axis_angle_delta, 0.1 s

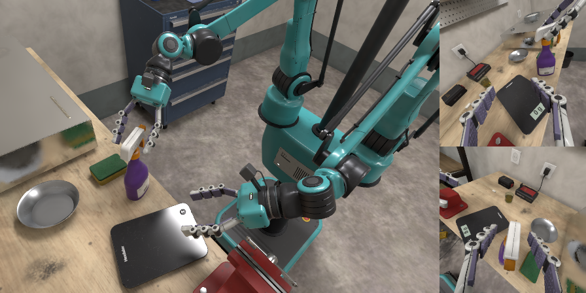R 659 -240 209, 69 36 -63, 45 -89 0, 70. L 662 -5 189, 58 -67 -47, -79 -61 -10, 80. Camera 888 198 726, -55 -41 -72, -70 70 14

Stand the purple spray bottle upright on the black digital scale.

right position: 0.2 0.1 -0.2
left position: 0.0 0.0 0.0; rotation: 0.29 -0.93 -0.21 0.1
